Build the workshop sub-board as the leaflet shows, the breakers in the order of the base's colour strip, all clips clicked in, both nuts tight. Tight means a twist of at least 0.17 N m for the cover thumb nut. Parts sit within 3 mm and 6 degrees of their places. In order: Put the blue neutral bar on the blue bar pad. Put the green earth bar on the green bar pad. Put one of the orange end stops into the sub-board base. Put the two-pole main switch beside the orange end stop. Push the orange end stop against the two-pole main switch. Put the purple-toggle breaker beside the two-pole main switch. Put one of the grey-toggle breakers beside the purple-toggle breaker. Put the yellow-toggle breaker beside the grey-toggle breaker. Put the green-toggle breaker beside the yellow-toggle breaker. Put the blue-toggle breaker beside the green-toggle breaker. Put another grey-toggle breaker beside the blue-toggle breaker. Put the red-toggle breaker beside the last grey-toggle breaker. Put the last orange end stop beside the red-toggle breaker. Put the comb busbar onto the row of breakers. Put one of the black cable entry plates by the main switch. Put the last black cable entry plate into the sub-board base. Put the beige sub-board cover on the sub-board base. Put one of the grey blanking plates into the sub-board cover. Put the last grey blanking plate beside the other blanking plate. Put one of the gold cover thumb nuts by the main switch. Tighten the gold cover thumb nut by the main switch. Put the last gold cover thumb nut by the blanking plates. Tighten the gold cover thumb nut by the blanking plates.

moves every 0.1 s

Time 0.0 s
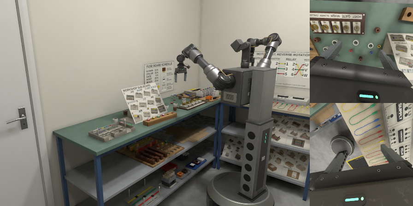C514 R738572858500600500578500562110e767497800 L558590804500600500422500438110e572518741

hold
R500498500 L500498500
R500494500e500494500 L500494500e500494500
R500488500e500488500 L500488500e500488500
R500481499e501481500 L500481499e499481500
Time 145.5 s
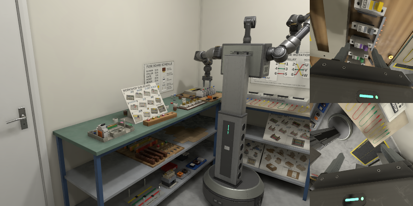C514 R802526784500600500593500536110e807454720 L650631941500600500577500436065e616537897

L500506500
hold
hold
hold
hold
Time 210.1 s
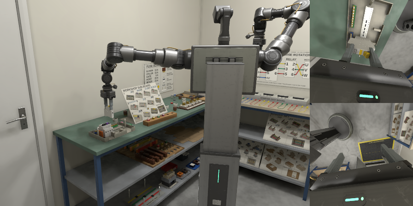C514 R680526674500600500560500580110e717455623 L418611644500600500575500434044e443512597

L501499500
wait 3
L505499507500501500500e499504502
L510499516500502500500e498505507
L516499528500504500500e496506517
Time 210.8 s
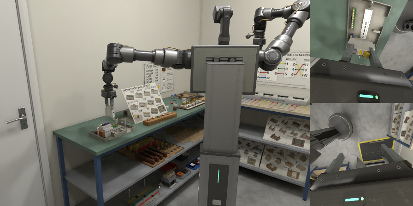C514 R680526674500600500560500580110e718455623 L419610647500600500575500433044e442513598

L519500534500505500500e496506523
L517500531500505500500
L512500520500503500500
hold
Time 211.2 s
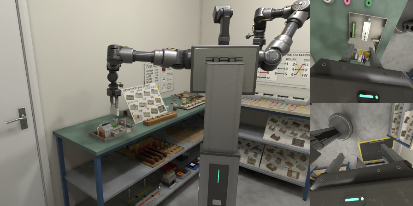C514 R680526675500600500560500580110e717455623 L426610658500600499571500429044e441515605

hold
L500500499
hold
L501500501500501500500
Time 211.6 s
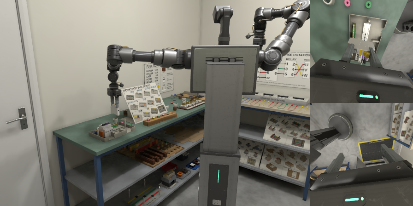C514 R680526674500600500560500580110e717455623 L426610659500600500570500429044e441515606

hold
L500499500
hold
B500500505
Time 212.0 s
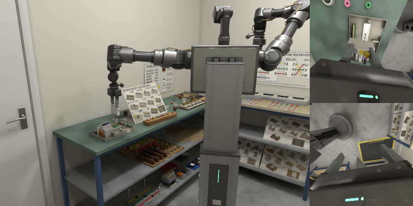C514 R680526674500600500560500580110e717455623 L426610659500600500570500428044e441515606

B500500518
B500500534
R499500501 L499500499 B500500540
B500500531
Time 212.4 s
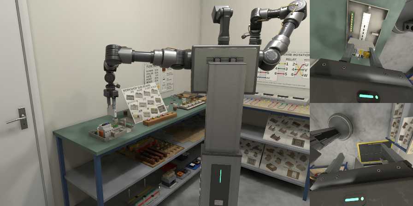C514 R673526681500600500554500584110e714455633 L421610646500600500575500434044e440515594

hold
R502500499 L502499501
hold
hold
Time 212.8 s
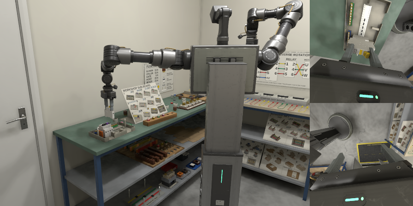C514 R670526682500600500552500585110e713455635 L419611641500600500577500436044e440515590

hold
hold
hold
hold
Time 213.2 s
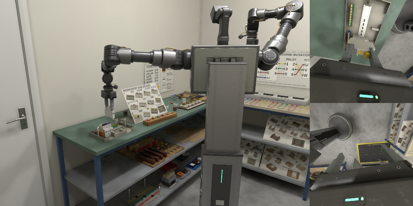C514 R670526682500600500552500585110e713455635 L420611642500600500577500436044e440515591

hold
hold
L501505501
L500513503
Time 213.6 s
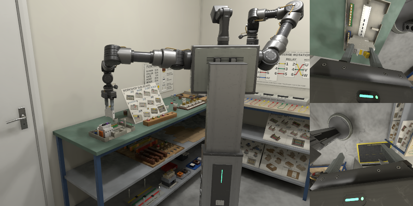C514 R671526682500600500552500585110e713455635 L420611642500600500577500436044e440515591

L500526503
L500535503
L500540501
L501538500
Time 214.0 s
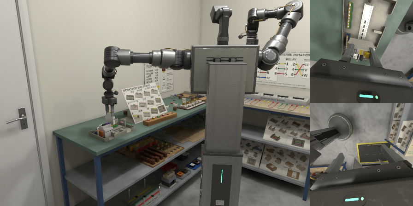C514 R670526682500600500552500585110e713455635 L420622643500600500577500436044e439519597

L501531499
L501524500e498510510
L500517499
L500512500
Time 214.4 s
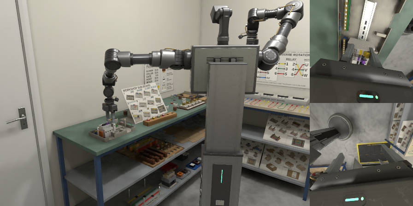C514 R670526682500600500552500585110e713455635 L420635643500600500577500436044e438522602

hold
L500501500
hold
hold
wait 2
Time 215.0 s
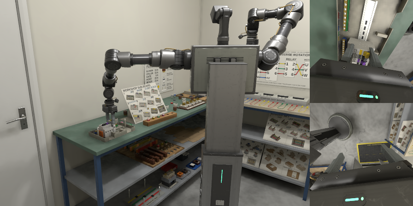C514 R670526682500600500552500585110e713455635 L420636643500600500577500436044e438523602

L500502498
L499504496
L499507496500499501500
L499508497
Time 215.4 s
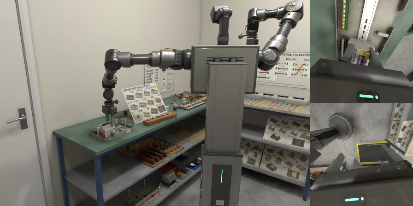C514 R670526682500600500552500585110e713455635 L419638642500600500577500436044e438523603

L500511499
L500512500501501500500
L501514500
L500517500
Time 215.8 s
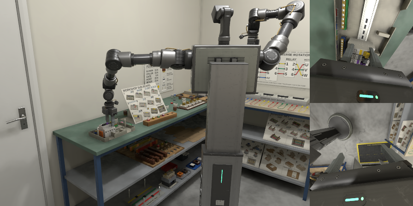C514 R672526682500600500552500585110e713455635 L419639641499600500577501436044e438524605

hold
hold
hold
hold
hold
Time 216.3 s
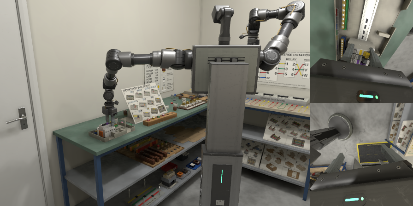C514 R672527682499600500552500585110e713455635 L419639641499600500577501436044e438524605

L500512500
L500506500
L500502500
L501498500
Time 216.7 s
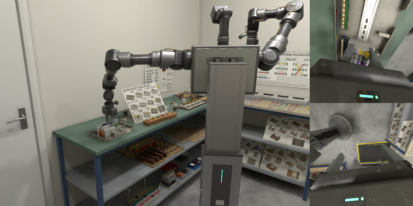C514 R670526682500600500552500585110e713455635 L419639641499600500577501436044e438523604

hold
hold
hold
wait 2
L501499500500500500514
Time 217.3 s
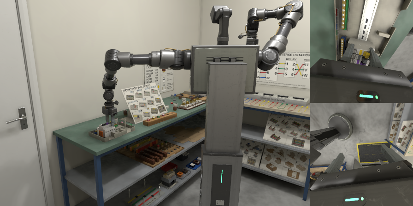C514 R670526682500600500552500585110e713455635 L419639641499600500577501436044e438523603

hold
L500492500
L500482500500500500510
L502468501500499500500e502492479
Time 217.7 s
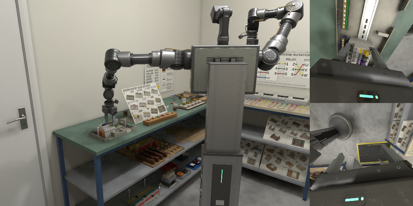C514 R671526682500600500552500585110e713455635 L419637641499600500577501436064e438522602

L508461503500497500500
L524469511500491500500
L541484518500486500500
L552495525500482500500
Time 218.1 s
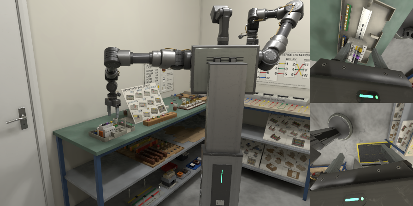C514 R670526682500600500552500585110e713455635 L425625644498600501582502443065e439519596

L554499526500481499500
L553500526500481499500
L554501524500481499500
L554500524500481500500
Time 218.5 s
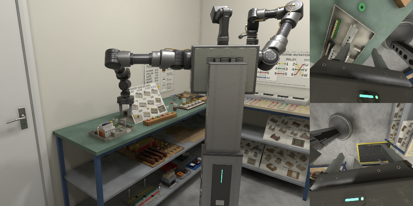C514 R670526682500600500552500585110e713455635 L449624655499600500595501468065e438522605

L554500524500481499500
L553500525500481499500
L553500525500481499500
L549500523500483500500
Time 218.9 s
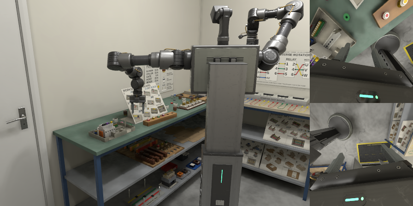C514 R671526682500600500552500585110e713455635 L470624664499600500600501493065e439527621

L542500519500485500500
L531500514500489499500
L519500508500492499500e506502522
L509500503
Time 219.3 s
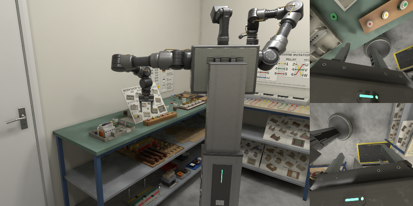C514 R671526682500600500552500585110e713455635 L483624670500600500600500509065e442530634

hold
hold
hold
hold
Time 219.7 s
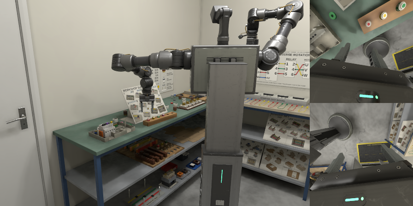C514 R670526682500600500552500585110e713455635 L484624671500600500599500510065e442530635

B501500499
B506500496
B513500492
B520500487
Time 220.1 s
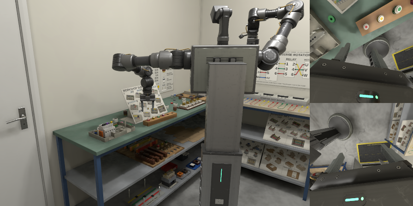C514 R672526683500600500553500585110e714455636 L485624675500600501600500509065e443530639

B527500482
B533499478
L501500503 B539499474
B545499471
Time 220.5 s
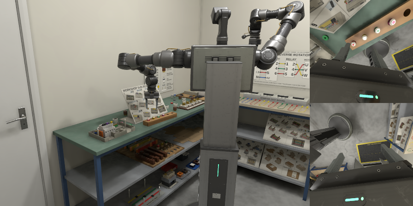C514 R680526693500600500559500581110e718455642 L493624697500600500600500502065e448530661

B551499468
B556498464
R501501501 L501501502 B561498460
B565497458
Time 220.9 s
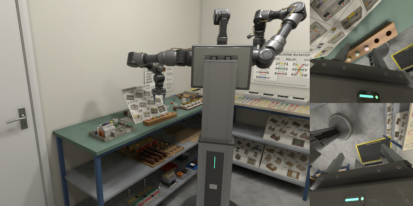C514 R695526707500600500567500574110e727455652 L509624731500600500600500492065e460530698

R503501501 B568497456
B572497454
B573497454
B575497452
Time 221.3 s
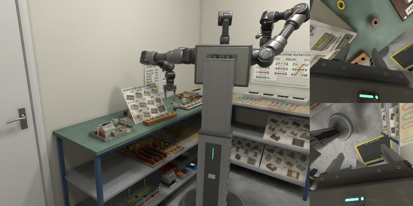C514 R716526722500600500577500564110e740455662 L535624770500600500598500478065e481530744

B576496450
B578496450
B577496451
B576497453
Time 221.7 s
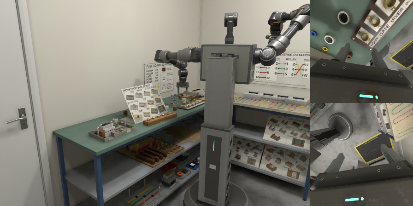C514 R737526733500600500584500554110e755455672 L563625805500600500594500466065e511530791

B574497453
B572497454
B570497455
B566497457
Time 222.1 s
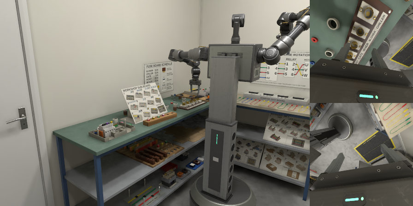C514 R763526743500600500591500541110e770455680 L603625840500600500588500452065e544530830

B562497460
B558497463
B554498467
B548498471
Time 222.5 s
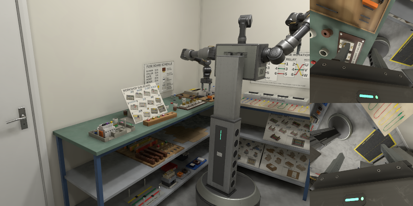C514 R783526748500600500595501531110e783455684 L634624861500600500582500443065e576530858

R498499499 B543498474
B536498477
L498499498 B530499482
B523499488
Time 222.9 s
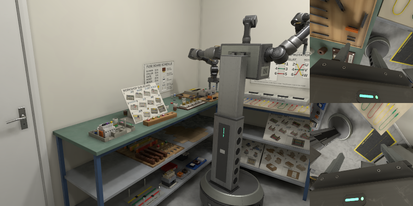C514 R796526750499600500597501525110e792455686 L654625872500600500578500438065e597530875

R497499499 B517499491
R497499499 B509499494
hold
hold
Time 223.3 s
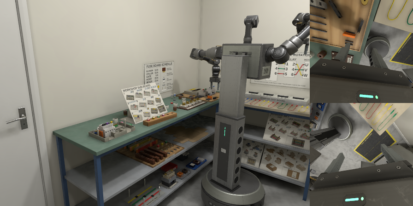C514 R798526751500600500597501524110e795455687 L657625875500600500578500437065e603530879

hold
hold
hold
hold
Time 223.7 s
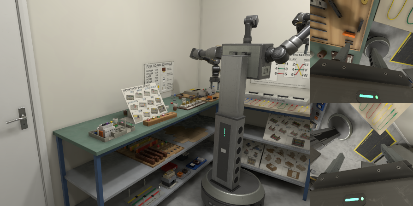C514 R798526750500600500597500523110e795455687 L658624874500600500578500437065e603530879

hold
hold
hold
L497500508 B500500500
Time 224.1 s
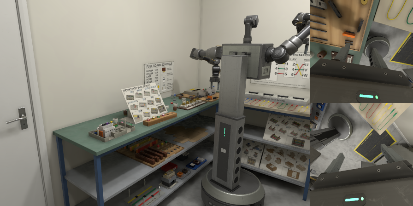C514 R798526750500600500597500523110e794455687 L658624874500600500577500437065e603530879

L495500519
L491500535
L487500546500501500500
L484500554
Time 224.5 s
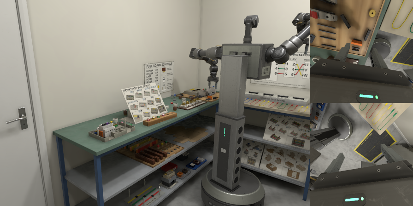C514 R798526750500600500597500523110e794455687 L654624889500600500577500436065e601529878

L484499556
L484499556
L485500554500501500500
L485500555
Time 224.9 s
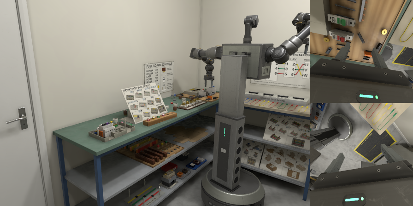C514 R798526750500600500597500523110e795455687 L648624911500600499576499435065e603529878

L485500554
L486500551
L487500546501501500500
L491499534
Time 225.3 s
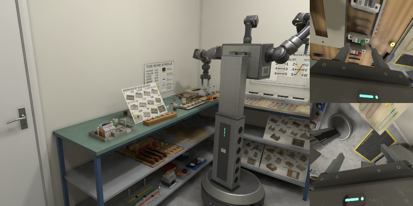C514 R798526750500600500597500523110e795455687 L642624930501600499576499435065e611531883

L494499522e516498506
L498499510e509496503
Le503499501
hold
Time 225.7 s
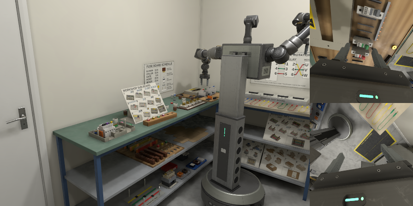C514 R798526750500600500597500523110e795455687 L641624934501600500576499435065e616531884

hold
hold
hold
hold
L500504498
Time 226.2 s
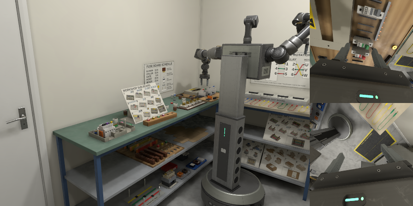C514 R798526750500600500597500523110e794455687 L641624934500600500576500435065e616531884

L500509495
L501514493500499500500
L501517493
L501515496500499500500
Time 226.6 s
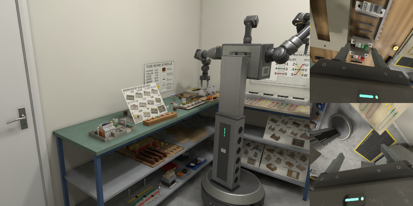C514 R798526750500600500597500523110e794455687 L642629932500600500576500435065e615533884

L501510498
L501505499
L500502500
L500500500
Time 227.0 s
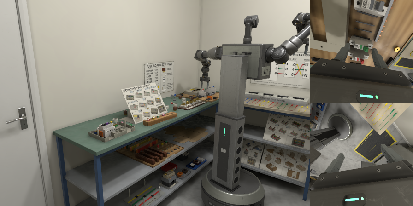C514 R798526750500600500597500523110e794455687 L642632931500600500576500436065e616534884

hold
hold
L500504500
L500510500
L500515499
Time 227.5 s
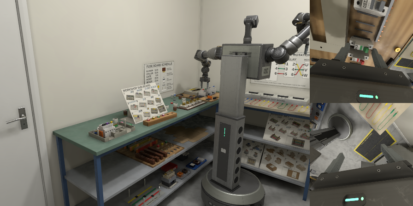C514 R798526750500600500597500523110e794455687 L642634931500600500576500436065e616535884

L501517500
L501515500
L500511500
hold
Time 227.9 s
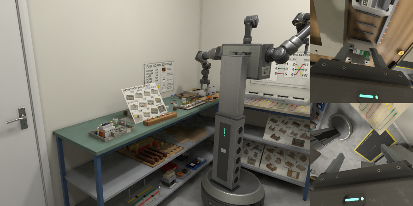C514 R798526750500600500597500523110e794455687 L642639931500600500577500436065e618537885

hold
hold
L500500500500500500460
L500500500500500500460
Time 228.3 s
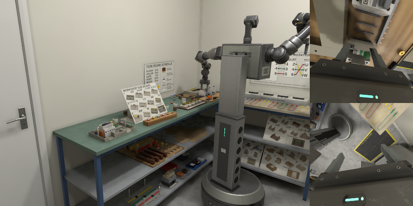C514 R798526750500600500597500523110e794455687 L642640931500600500577500436055e619538885

L501500500500500500460
L500500500500500500460
L500500500500500500490
L500500500500500500490
L500500500500500500490
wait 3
